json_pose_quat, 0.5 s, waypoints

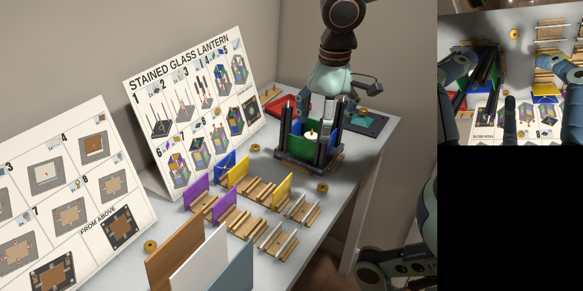R 283 66 955, 0 -3 -100, 70 71 -2, 85, tips 0 -56 147, 41 23 147, -42 24 147. Base. Camera 158 774 1396, 39 -71 -58, -89 -46 -3
{"arm": {"position": [0.283, 0.066, 0.955], "rotation": [0.006, 0.378, 0.926, -0.012], "gripper": 0.085, "thumb": [0.000, -0.056, 0.147], "index": [0.041, 0.023, 0.147], "middle": [-0.042, 0.024, 0.147]}, "base": [0.000, 0.000, 0.000]}

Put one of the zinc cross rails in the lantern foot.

{"arm": {"position": [0.268, 0.143, 0.919], "rotation": [-0.001, 0.611, 0.792, -0.001], "gripper": 0.044, "thumb": [0.000, -0.036, 0.137], "index": [0.020, 0.012, 0.133], "middle": [-0.022, 0.013, 0.133]}, "base": [-0.001, 0.001, 0.000]}
